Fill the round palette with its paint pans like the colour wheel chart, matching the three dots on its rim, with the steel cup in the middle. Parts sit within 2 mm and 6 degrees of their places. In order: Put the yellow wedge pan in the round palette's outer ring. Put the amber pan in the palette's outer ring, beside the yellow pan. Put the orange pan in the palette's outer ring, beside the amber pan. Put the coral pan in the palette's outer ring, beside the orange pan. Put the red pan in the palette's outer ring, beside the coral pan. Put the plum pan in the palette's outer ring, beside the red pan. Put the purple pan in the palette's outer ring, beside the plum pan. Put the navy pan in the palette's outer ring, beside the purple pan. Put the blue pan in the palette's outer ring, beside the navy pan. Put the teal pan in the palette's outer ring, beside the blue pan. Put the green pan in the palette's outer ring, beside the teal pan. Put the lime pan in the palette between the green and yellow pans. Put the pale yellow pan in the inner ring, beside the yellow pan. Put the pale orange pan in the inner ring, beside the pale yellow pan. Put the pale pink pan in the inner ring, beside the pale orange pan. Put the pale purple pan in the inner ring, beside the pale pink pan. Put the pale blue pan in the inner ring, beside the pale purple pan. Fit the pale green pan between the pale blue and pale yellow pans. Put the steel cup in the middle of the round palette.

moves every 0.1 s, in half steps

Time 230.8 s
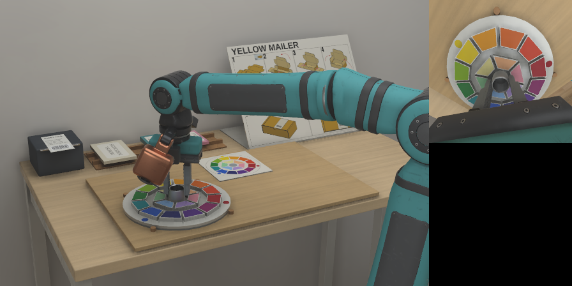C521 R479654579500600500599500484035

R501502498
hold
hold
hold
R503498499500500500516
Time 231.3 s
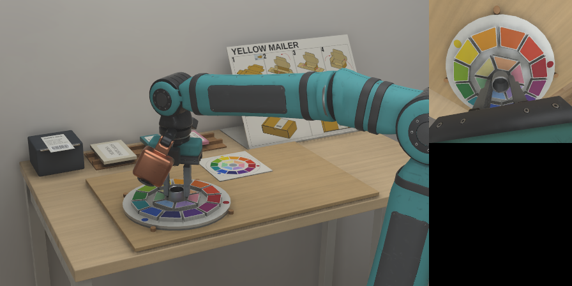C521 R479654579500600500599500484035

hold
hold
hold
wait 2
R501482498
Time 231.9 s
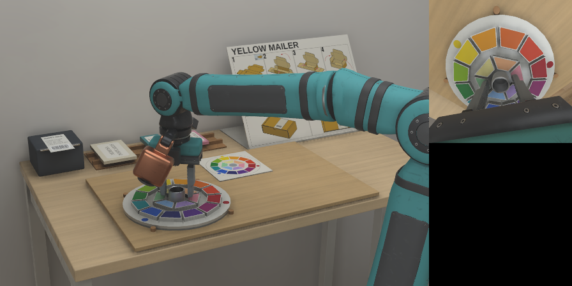C521 R479654579500600500599500484051

R501464498502500501540
R501438498502500501540
R502418496500500500540
R503404497500500500538
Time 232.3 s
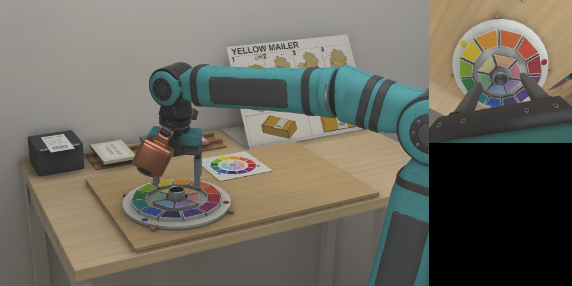C521 R479647579500600500599500484091

R503398499
R503408499
R501424498
R501452498
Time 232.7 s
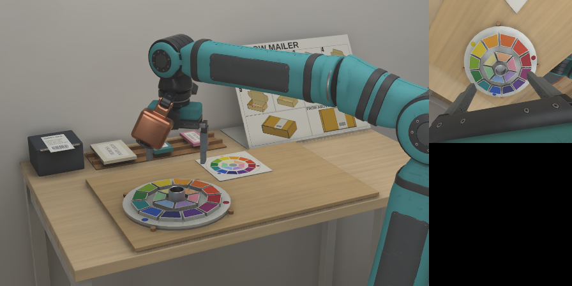C521 R479632579500600500599500484109

R501474498
hold
hold
hold
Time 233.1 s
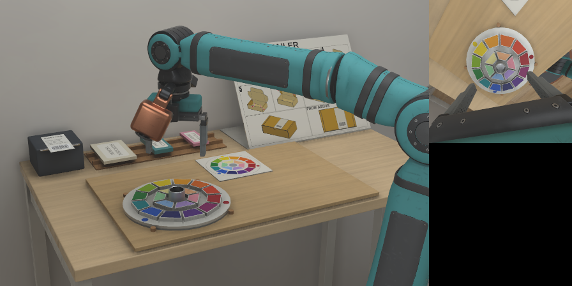C521 R479629579500600500599500484109

hold
hold
hold
hold
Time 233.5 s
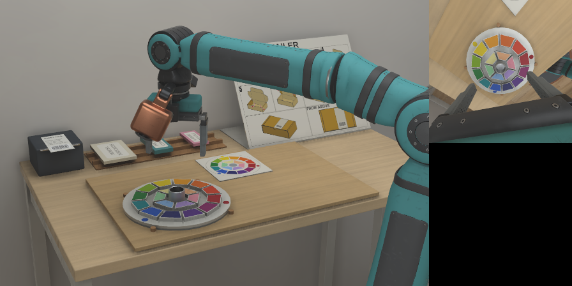C521 R479629579500600500599500484109

hold
hold
hold
hold
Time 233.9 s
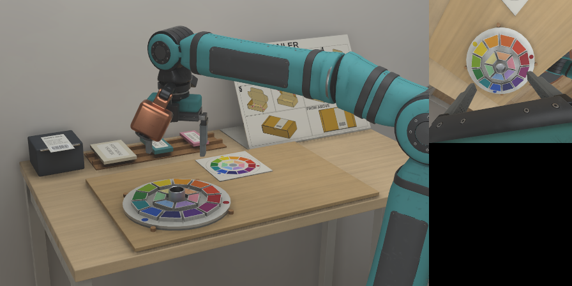C521 R479629579500600500599500484109

done
